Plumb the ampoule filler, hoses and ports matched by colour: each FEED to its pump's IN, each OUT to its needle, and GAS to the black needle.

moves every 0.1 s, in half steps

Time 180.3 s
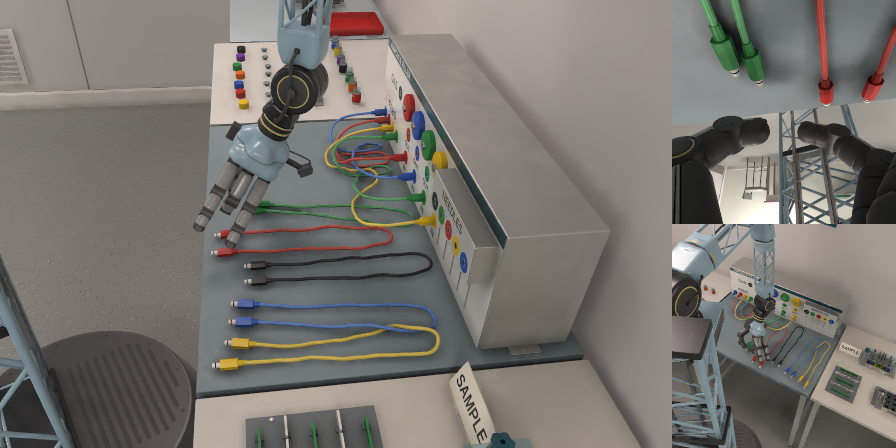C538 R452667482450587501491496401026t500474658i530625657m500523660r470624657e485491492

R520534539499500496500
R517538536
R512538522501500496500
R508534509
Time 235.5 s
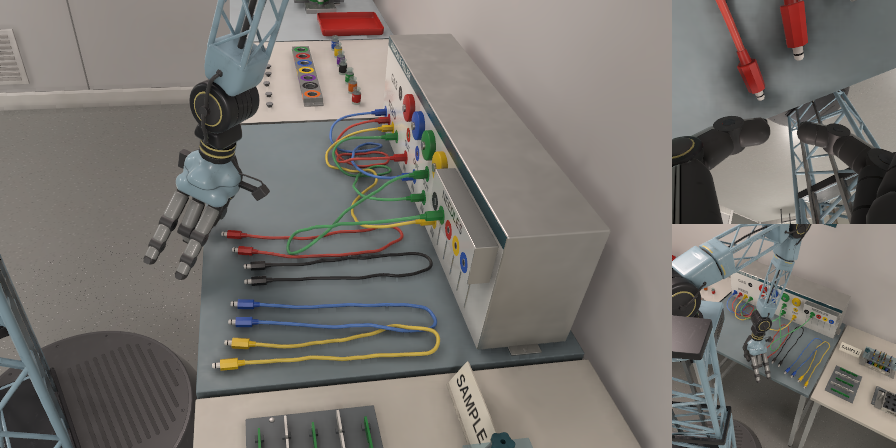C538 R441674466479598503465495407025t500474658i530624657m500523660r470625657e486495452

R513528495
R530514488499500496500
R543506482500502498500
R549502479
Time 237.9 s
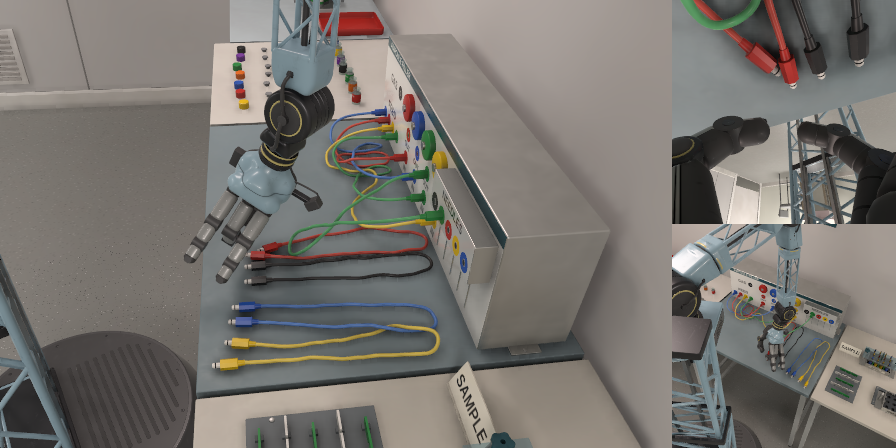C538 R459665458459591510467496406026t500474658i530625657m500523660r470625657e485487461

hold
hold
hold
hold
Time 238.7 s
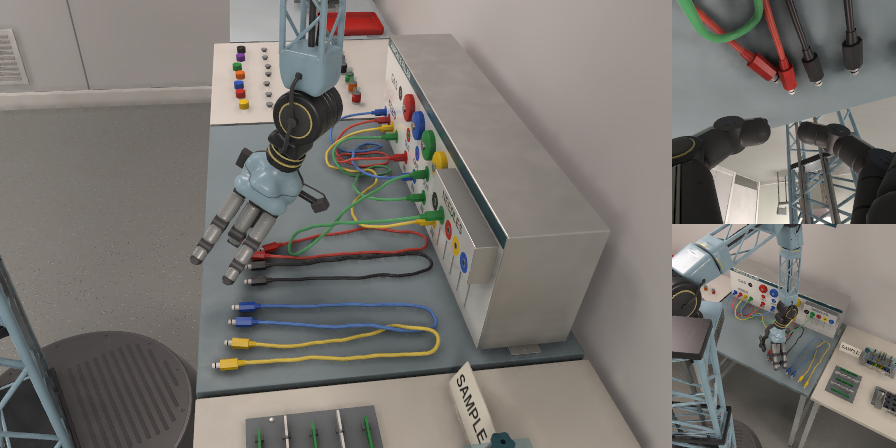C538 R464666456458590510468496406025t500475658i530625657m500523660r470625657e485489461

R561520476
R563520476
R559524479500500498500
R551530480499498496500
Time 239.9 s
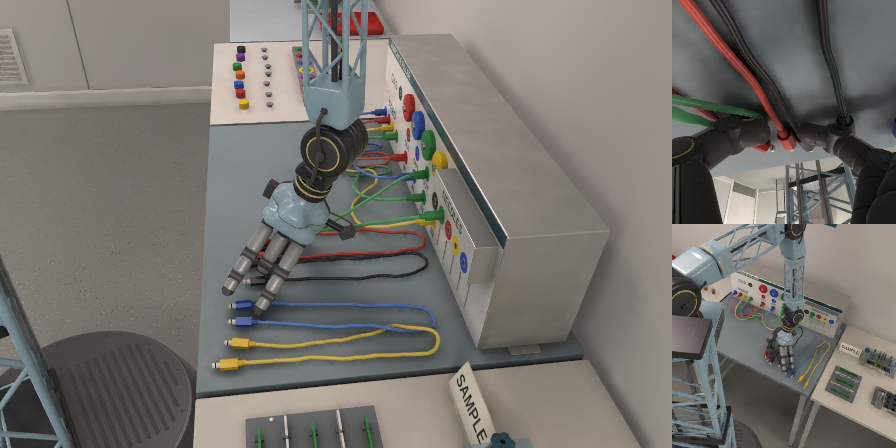C538 R474677452461592510468497405025t500475657i530625657m500523660r470625657e487500459

R471506508t500499502
hold
Rt500501500
Rm500500501
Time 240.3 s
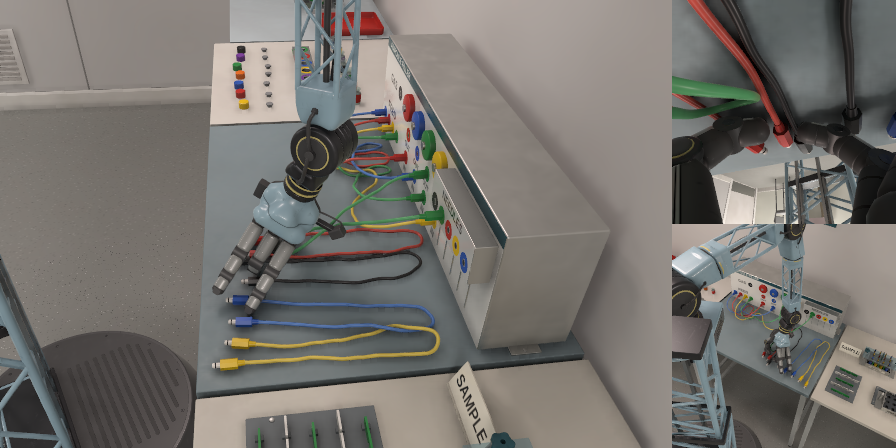C538 R470678453461591509469496405026t500474658i530625656m500523660r470625657e487500460

hold
hold
R499502504501500504500t500501500m500499500
R497502505501498506500t500504500m500496500
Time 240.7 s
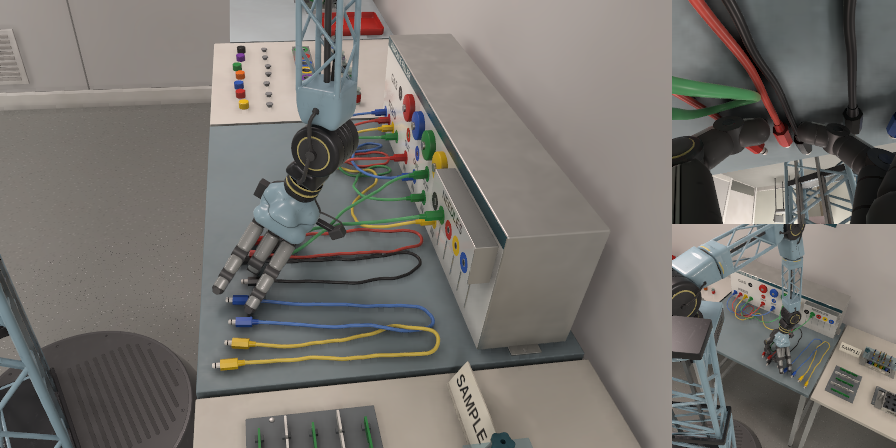C538 R470678454459591509469496405025t500475658i530626656m500523660r470625657e488501461

R495502505t500505500m500495500
Rm500495500
Rt500503500m500495500
Rt500498500m500494499
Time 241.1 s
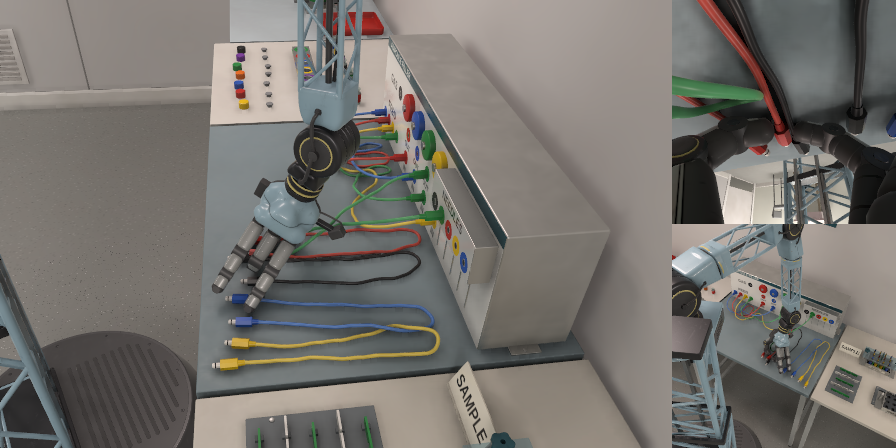C538 R469678454458590509470495405017t500478658i530626656m500519661r470625657e488501462

Rm500494499
R498504500m500497499
Rt500503499i500497503m500494497r500499501
Ri500495504r500498502
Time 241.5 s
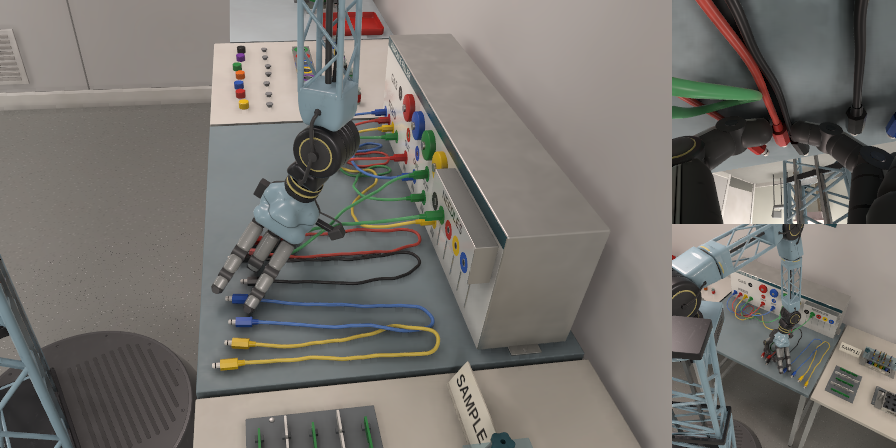C538 R469678454458590509470495405017t500477657i530626656m500517661r470625657e488502462

Ri500495505r500497503
Rt500504500i500496504
Ri500494505
R500502502i500496504r500499501
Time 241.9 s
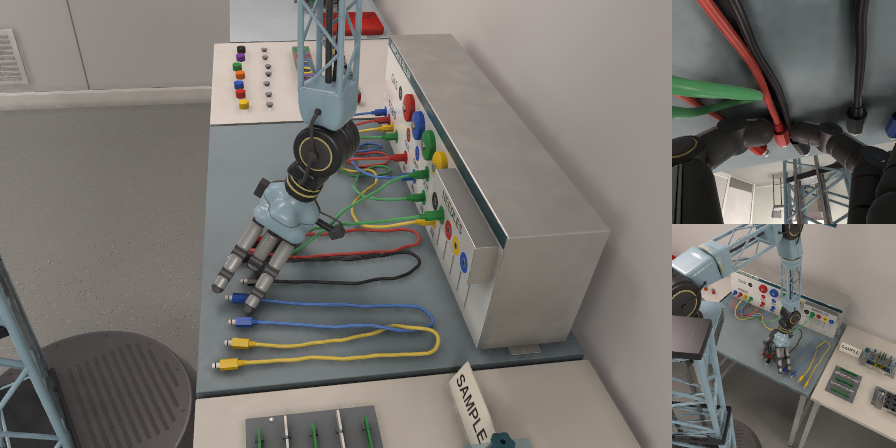C538 R469678454458590508470495405015t500478657i530625657m500517661r470622660e488501463

R500498502t500503499m500494497
R498492502t500503499
R500482502
R500476500t500503499
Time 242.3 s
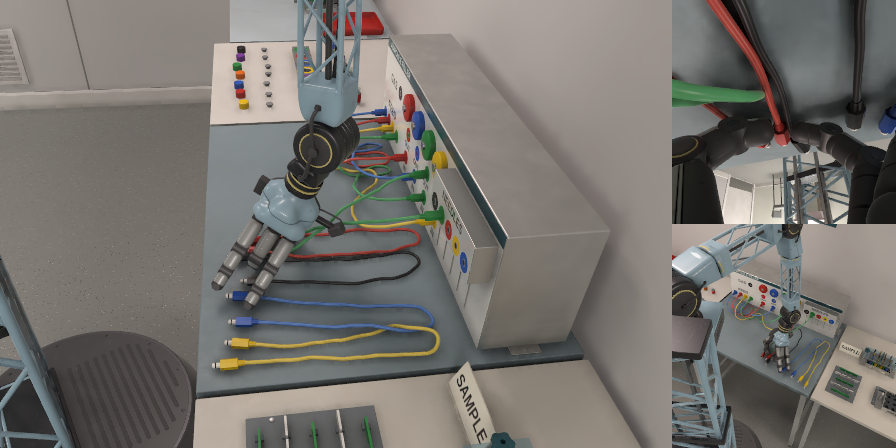C538 R469676454458590508470495405015t500478657i530621661m500517661r470621660e488500463

R500482500
hold
hold
Ri500501499
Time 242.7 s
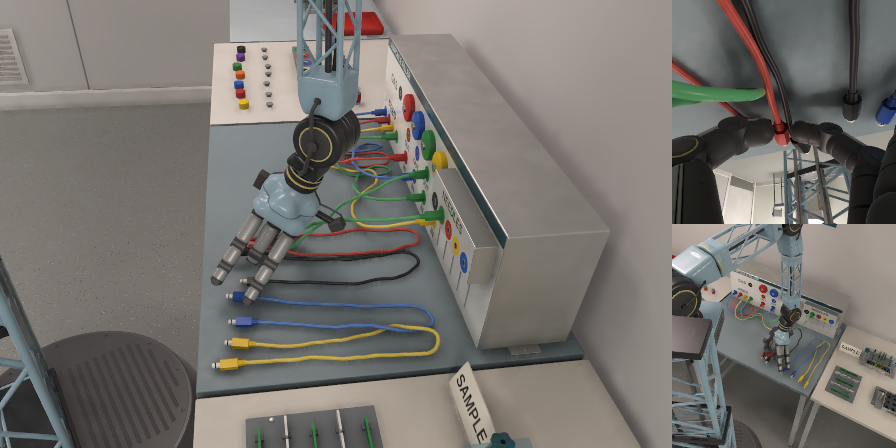C538 R469674454458590509470495405015t500479657i530620661m500517661r470621660e487497462

hold
hold
hold
hold
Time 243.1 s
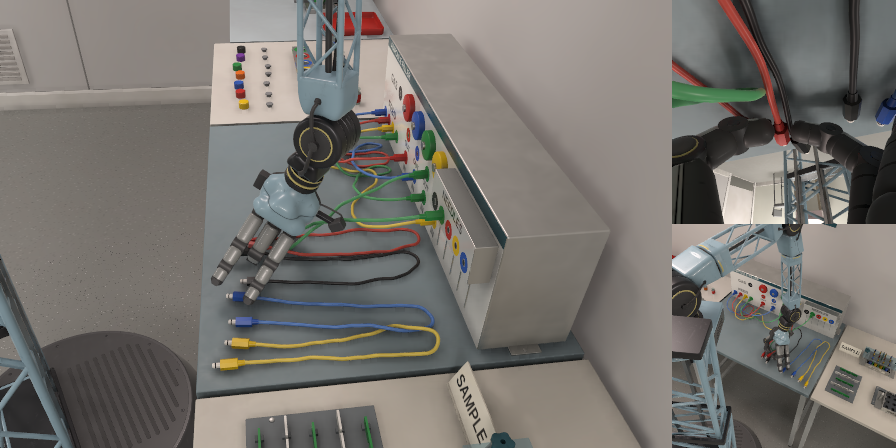C538 R469674454458590509470496405015t500479657i530618662m500517661r470621660e487497462

hold
hold
hold
hold
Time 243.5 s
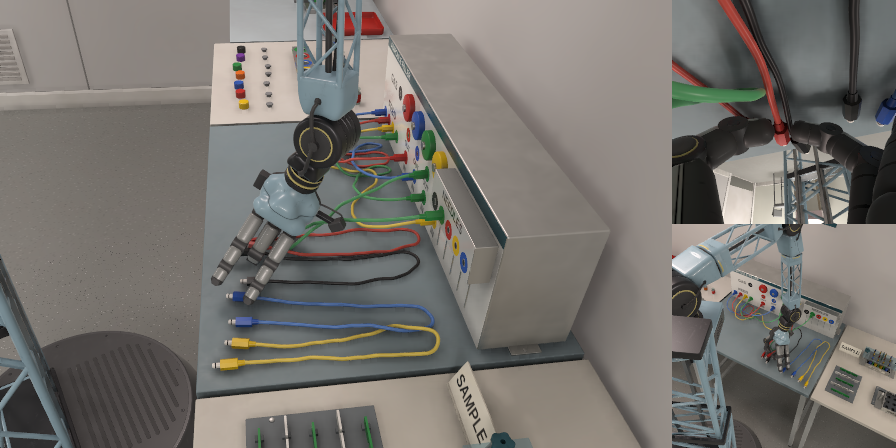C538 R469674454458590509470496405015t500479657i530618663m500517661r470621660e487497462

hold
hold
hold
hold
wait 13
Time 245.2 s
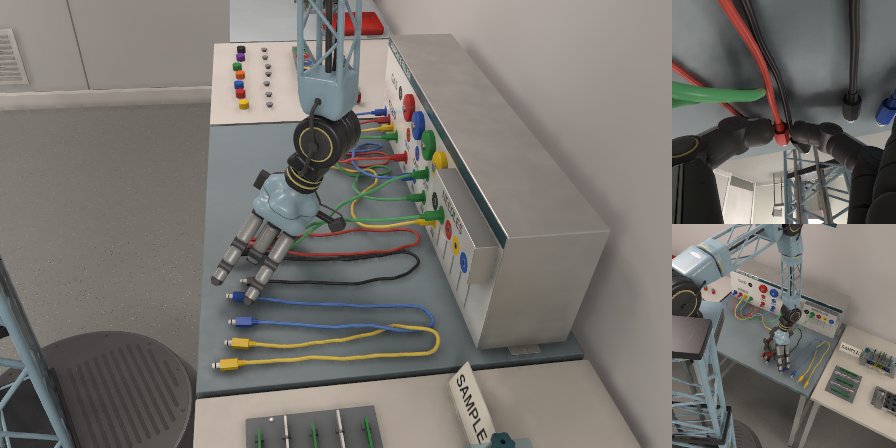C538 R469674454458590509470496405015t500479657i530618663m500517661r470621660e487497462

R501482506
R505466517
R515466546t500503499
R522478575500502500500
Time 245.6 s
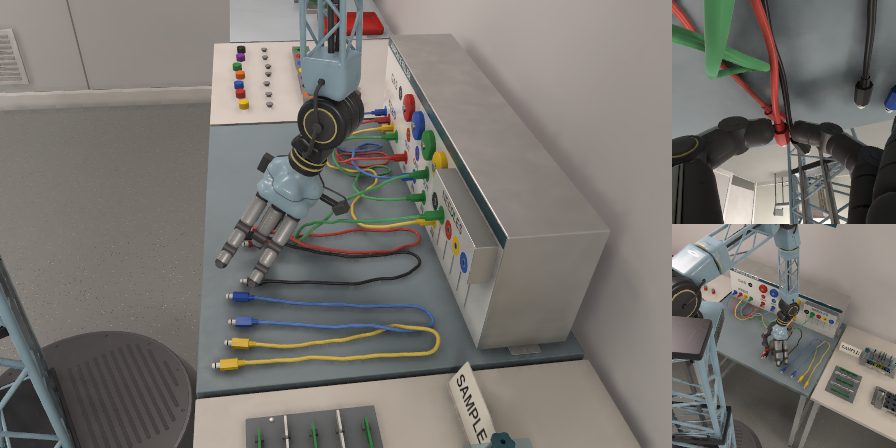C538 R471668461458590509470496405015t500479657i530618663m500517661r470621660e487492466

R530490592e499492559
R530504596500502500500
R526524583t500503499
R520542565m500494497
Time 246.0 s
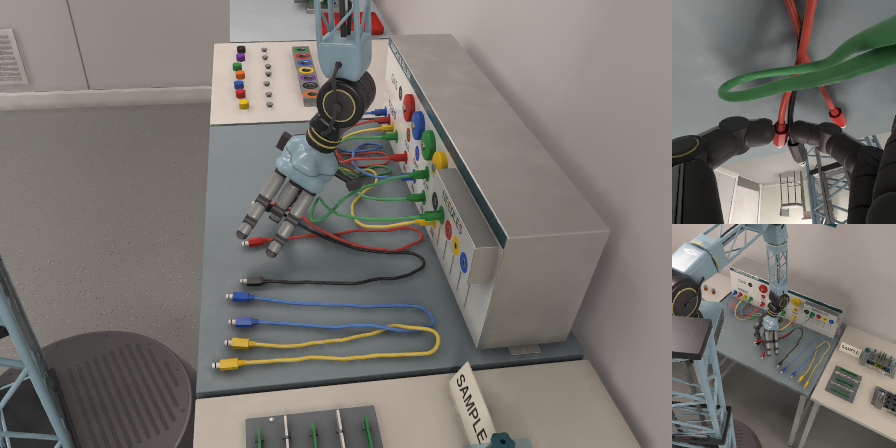C538 R477671480458590509469495405014t500479657i530618663m500516661r470621660e487493480

R511546539
R505538513t500504499m500493497r500499500
R500522500i500502498m500492496r500499501
Rt500505498i500501499m500491496
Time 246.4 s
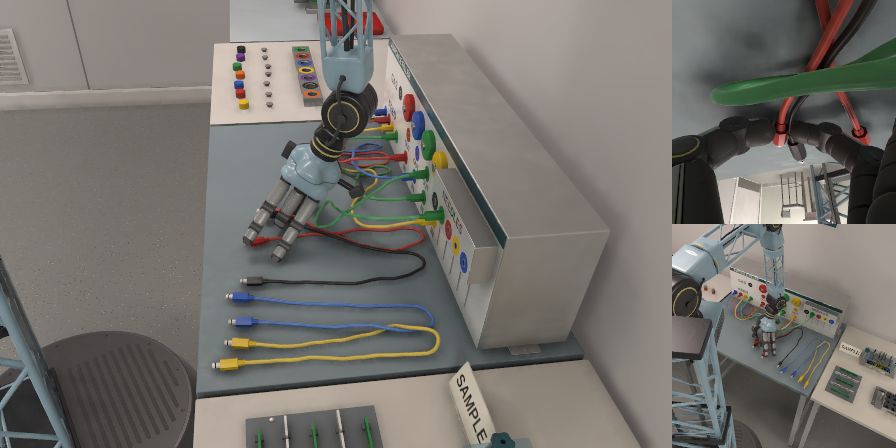C538 R478678484458590508469494405013t500479658i530619662m500516661r470621661e487501485

Rm500490495r500496503
R500502498504502499500t500506497r500498501
Rm500489494
Rt500507497i500499500m500488494r500497502
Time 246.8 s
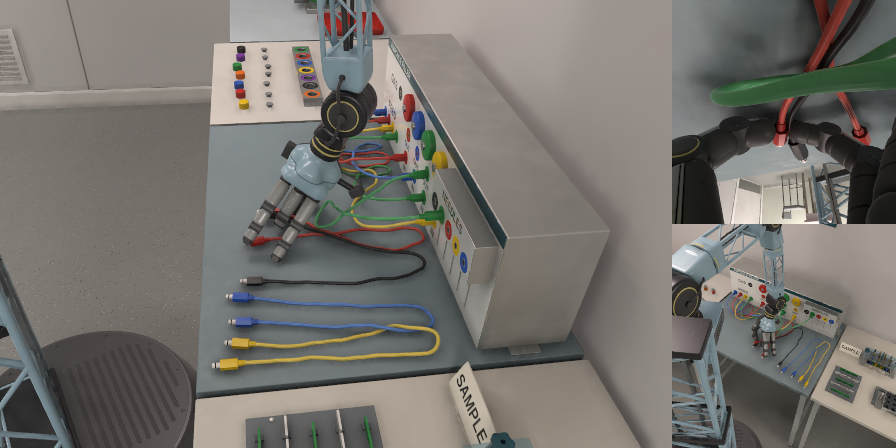C538 R478678484459591508468494405013t500480658i530619662m500516661r470618662e487501485

R500500500500500500500m500487493r500496503
Rt500508496i500499501
Rt500509496m500486492r500497502
Rm500485492
